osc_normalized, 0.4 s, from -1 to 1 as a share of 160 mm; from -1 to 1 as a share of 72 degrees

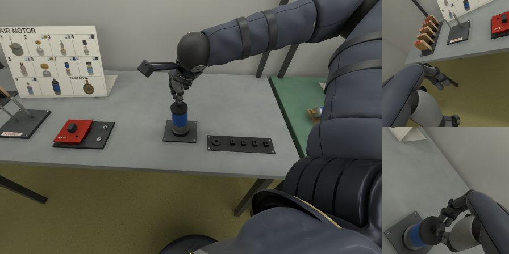R 498 -225 175, 0 0 -100, 98 -21 0, 11, tips 15 34 124, 24 60 125, 6 60 125, -10 40 64, -22 40 58. L 434 431 222, 0 -1 -100, -100 0 0, 56, tips 15 -11 124, 24 -82 126, 7 -82 125, -10 -41 66, -21 -39 59. Base. Head -31 50. Camera 115 -40 530, 55 -33 -76, -52 -86 0

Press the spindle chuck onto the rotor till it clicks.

[-0.004, 0.003, -0.037, 0.000, -0.004, 0.000, 1.00, -0.005, -0.010, 0.007, 0.000, 0.000, 0.000, 0.000, 0.000, 0.000, 0.000, 0.006, -0.006, 0.000, 0.000, 0.000, 0.000, 0.000, 0.000, 0.000, 0.000, 0.000, -0.16, 0.000, 0.000, 0.000, 0.000, 0.000, 0.000, 0.000, 0.000, 0.000, 0.000, 0.000, 0.000, 0.000, 0.000, 0.000, 0.000, 0.000, 0.000, 0.000, 0.000]
